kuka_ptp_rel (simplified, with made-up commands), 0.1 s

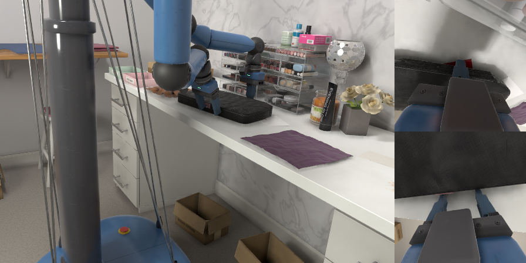R joints -46 -5 103 -11 -77 33, 394 51 777, 38 14 -91, 24 -97 -5, 70. L joints -12 39 45 0 -83 23, 637 102 779, 1 0 -100, 20 -98 1, 0. Torso joints 672. Base. Camera -348 -1015 1126, 52 79 -32, 85 -53 6

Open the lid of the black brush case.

R: PTP_REL {A1 0.01, A2 0.02, A3 0.15, A4 0.02, A5 -0.17, A6 -0.04}
L: PTP_REL {A1 0.00, A2 0.03, A3 -0.06, A4 0.00, A5 0.02, A6 0.00}
L: GRIP(4.1)
